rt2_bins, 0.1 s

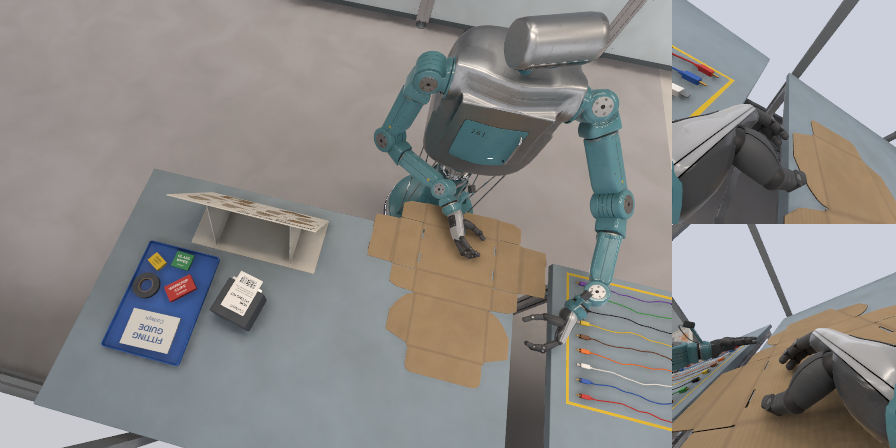R 438 57 882, 30 89 -36, 95 -27 13, 55, tips 15 12 124, 21 82 125, 4 82 125. L 684 223 899, 19 -93 -30, -93 -27 24, 55, tips 15 -12 124, 21 -82 125, 4 -82 125. Base. Camera 979 -336 2056, -39 -7 -92, -24 97 3

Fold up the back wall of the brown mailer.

0 128 128 127 127 112 131 109 128 128 128 128 128 128 128 128 128 128 128 128 128 128 128 109 128 128 128 128 128 128 128 128 128 128 128 128
